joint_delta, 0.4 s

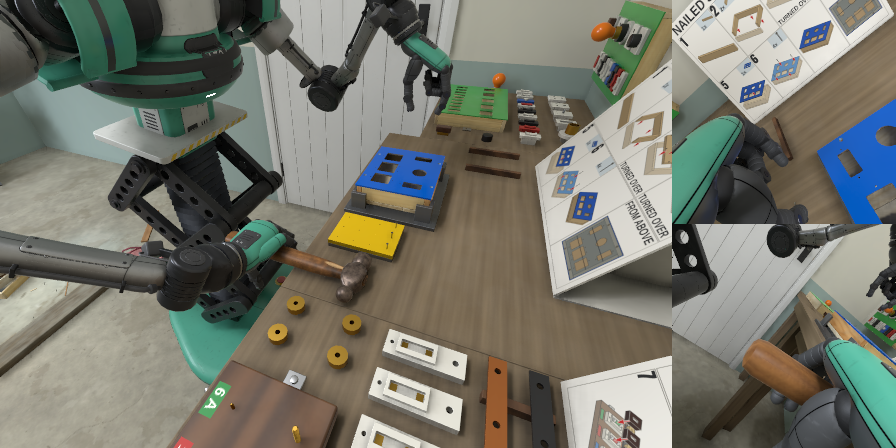R joints 23 79 -56 113 145 -43 -109, 313 -174 759, 2 46 -89, 5 89 46, 50, tips 15 -11 123, 22 54 120, 5 55 119, -13 54 115, -26 57 108. L joints 39 24 -18 122 21 -107 28, 508 174 954, 0 0 -100, -100 0 0, 26, tips 15 -18 124, 15 -75 125, 6 -43 74, -10 -41 66, -21 -39 60. Torso joints 225. Base. Camera 604 -530 1185, -31 72 -62, 92 39 -2

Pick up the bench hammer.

R500500500500500500500483t500499500i497480487m500481485r503482486l507482491 L500500500500500500500499t500500500i500501500m500500500r500500500l500500500 B500500500
